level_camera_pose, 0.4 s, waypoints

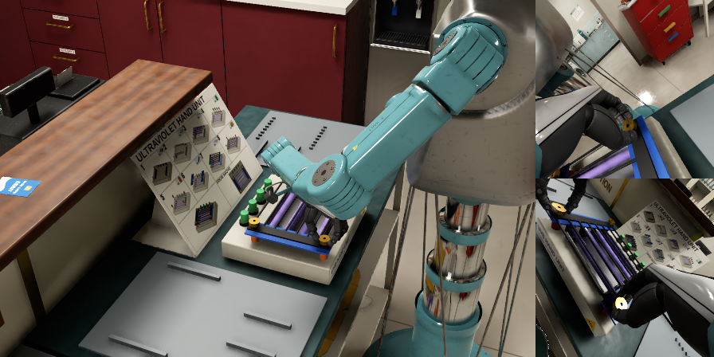R 210 952 1394, 0 100 -1, -100 0 5, 19, tips 15 30 124, 24 63 125, 6 64 125. L 110 952 1163, 0 100 0, -97 0 26, 19, tips 14 -30 124, 24 -64 125, 7 -64 125. Base. Camera 1070, -1 56 83, 100 2 0
R552738598500600499400500505019t500500500i500500500m500500500 L528738541500600500403500526019t500500500i500500500m500500500 B500500500

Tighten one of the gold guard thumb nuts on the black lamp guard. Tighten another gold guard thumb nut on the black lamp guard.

R552738598500600500412500452024t500498500i500502500m500503500 L528738541500600500404500472024t500502500i500497500m500498500
